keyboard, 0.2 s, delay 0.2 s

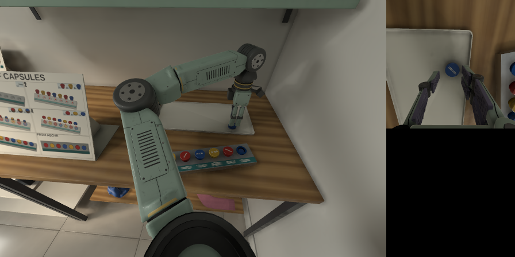R 178 391 464, 0 100 0, -7 0 -100, 47. Base. Head 6 45. Camera 1247, 0 70 71, 100 0 0

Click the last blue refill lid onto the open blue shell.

> f10 s2 x4
